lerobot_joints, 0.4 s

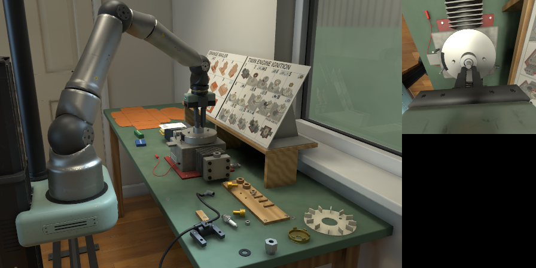R joints -52 33 -29 95 19 57 105, 504 276 170, 0 0 -100, 100 2 0, 13. Torso joints 487. Base. Camera 42 -991 539, 33 90 -29, 94 -35 0
{"j1.pos": -52.0, "j2.pos": 32.8, "j3.pos": -29.3, "j4.pos": 94.9, "j5.pos": 18.5, "j6.pos": 57.0, "j7.pos": 105.4, "grip.pos": 12, "t1.pos": 486.5, "forward.pos": 0.0, "left.pos": 0.0, "turn_left.pos": 0.0}

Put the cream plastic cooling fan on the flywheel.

{"j1.pos": -52.2, "j2.pos": 31.7, "j3.pos": -29.7, "j4.pos": 94.1, "j5.pos": 17.8, "j6.pos": 58.7, "j7.pos": 105.8, "grip.pos": 12, "t1.pos": 486.6, "forward.pos": 0.0, "left.pos": 0.2, "turn_left.pos": 0.0}
